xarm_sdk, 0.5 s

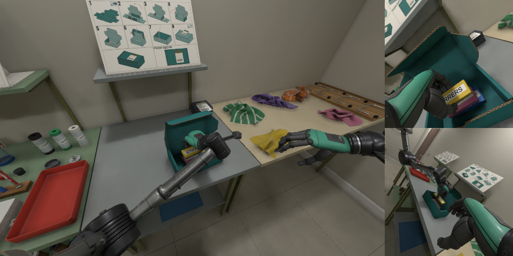R 429 -309 186, 16 46 -87, 26 83 48, 70, tips 15 4 124, 21 89 125, 4 89 125, -13 90 122, -27 92 108. L 524 18 99, 22 13 -97, -82 -50 -26, 35, tips 15 -19 124, 21 -69 125, 4 -69 125, -13 -69 121, -28 -65 109. Base. Head 4 38. Camera 101 5 560, 77 6 -64, 7 -100 0
right.set_servo_cartesian([428.6, -308.7, 186.5, 151.0, 0.7, 162.2])
right.set_gripper_position(618)
right.move_thumb(15.3, 4.3, 124.4)
right.move_index(20.7, 89.3, 125.1)
right.move_middle(3.7, 89.1, 125.3)
right.move_ring(-12.6, 90.1, 122.0)
right.move_little(-27.2, 92.0, 108.1)
left.set_servo_cartesian([523.8, 18.4, 99.4, -165.0, -0.2, -58.5])
left.set_gripper_position(311)
left.move_thumb(15.3, -18.8, 124.5)
left.move_index(21.4, -68.8, 125.3)
left.move_middle(4.1, -69.0, 125.5)
left.move_ring(-12.8, -68.8, 121.4)
left.move_little(-27.8, -64.9, 109.2)
base.move(0.0, 0.0, 0.0)
head.move(4.1, 37.6)

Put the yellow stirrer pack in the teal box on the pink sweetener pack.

right.set_servo_cartesian([428.8, -308.4, 186.6, 151.1, 0.7, 162.2])
right.set_gripper_position(624)
right.move_thumb(15.4, 3.8, 124.3)
right.move_index(20.7, 89.5, 125.1)
right.move_middle(3.7, 89.3, 125.3)
right.move_ring(-12.6, 90.0, 122.0)
right.move_little(-27.3, 92.0, 108.1)
left.set_servo_cartesian([539.7, 25.8, 51.3, -178.1, -0.3, -58.1])
left.set_gripper_position(179)
left.move_thumb(14.3, -31.8, 122.5)
left.move_index(21.1, -62.6, 124.5)
left.move_middle(4.6, -64.8, 124.4)
left.move_ring(-11.8, -67.8, 121.3)
base.move(0.0, -0.1, 0.0)
